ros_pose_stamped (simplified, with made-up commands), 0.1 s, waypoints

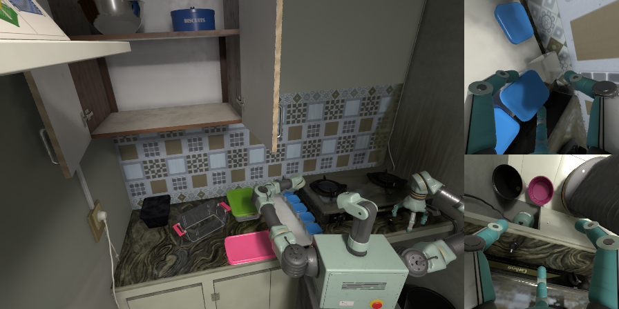R 325 -401 1013, 0 0 -100, 0 100 0, 118, tips 0 -67 147, 58 34 146, -58 34 146. L 736 132 955, 74 12 -67, 62 28 73, 83, tips 0 49 147, 43 -25 147, -43 -25 147. Base. Camera -636 398 1864, 90 6 -43, 4 -100 -4
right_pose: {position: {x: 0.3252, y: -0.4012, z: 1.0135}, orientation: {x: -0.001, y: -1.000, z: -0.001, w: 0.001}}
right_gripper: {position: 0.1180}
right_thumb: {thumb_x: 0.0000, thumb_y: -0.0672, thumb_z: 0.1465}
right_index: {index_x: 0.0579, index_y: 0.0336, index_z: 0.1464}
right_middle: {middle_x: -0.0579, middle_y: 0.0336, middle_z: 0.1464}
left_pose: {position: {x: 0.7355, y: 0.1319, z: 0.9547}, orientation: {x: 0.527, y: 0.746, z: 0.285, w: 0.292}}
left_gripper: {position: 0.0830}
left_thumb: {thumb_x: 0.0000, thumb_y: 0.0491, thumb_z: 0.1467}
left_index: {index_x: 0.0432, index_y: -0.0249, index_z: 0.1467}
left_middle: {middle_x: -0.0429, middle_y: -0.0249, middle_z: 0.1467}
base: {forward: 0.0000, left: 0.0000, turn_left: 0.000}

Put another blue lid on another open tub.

right_pose: {position: {x: 0.3258, y: -0.4010, z: 1.0134}, orientation: {x: -0.001, y: -1.000, z: 0.000, w: 0.001}}
right_gripper: {position: 0.1176}
right_thumb: {thumb_x: 0.0000, thumb_y: -0.0676, thumb_z: 0.1463}
right_index: {index_x: 0.0577, index_y: 0.0333, index_z: 0.1462}
right_middle: {middle_x: -0.0577, middle_y: 0.0333, middle_z: 0.1462}
left_pose: {position: {x: 0.7432, y: 0.1279, z: 0.9521}, orientation: {x: 0.527, y: 0.746, z: 0.285, w: 0.292}}
left_gripper: {position: 0.0685}
left_thumb: {thumb_x: 0.0000, thumb_y: 0.0492, thumb_z: 0.1467}
left_index: {index_x: 0.0352, index_y: -0.0239, index_z: 0.1467}
left_middle: {middle_x: -0.0359, middle_y: -0.0229, middle_z: 0.1457}
base: {forward: 0.0000, left: 0.0002, turn_left: 0.000}
